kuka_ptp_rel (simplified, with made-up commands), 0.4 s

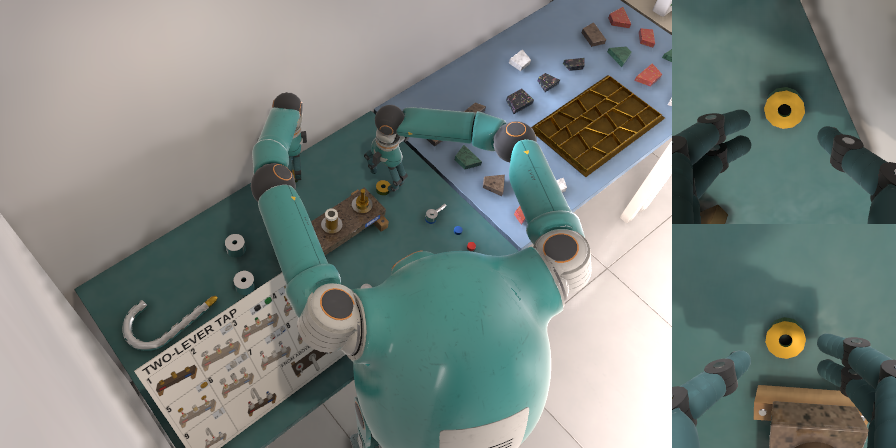R joints 95 32 -81 71 -91 80 28, 543 -45 59, 0 -1 -100, -86 -51 0, 53, tips 0 -35 145, 12 34 146, -12 35 147. L joints 101 32 -106 40 -62 72 14, 641 183 60, -1 -1 -100, 99 -16 0, 53, tips 0 36 145, 12 -34 146, -12 -34 146. Torso joints 464. Base. Camera -454 367 1545, 51 -14 -85, -26 -97 1

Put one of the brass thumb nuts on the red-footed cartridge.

R: PTP_REL {A1 0.01, A2 -0.03, A3 0.00, A4 -0.08, A5 0.01, A6 0.01, A7 -0.05}
R: GRIP(53.0)
L: PTP_REL {A1 -1.09, A2 -0.67, A3 0.10, A4 -1.39, A5 -0.13, A6 -0.45, A7 -0.80}
L: GRIP(47.2)
L: SET_thumb({thumb_x 0.0, thumb_y -4.1, thumb_z 0.0})
L: SET_index({index_x 0.0, index_y 4.3, index_z 0.1})
L: SET_middle({middle_x 0.0, middle_y 4.1, middle_z 0.1})
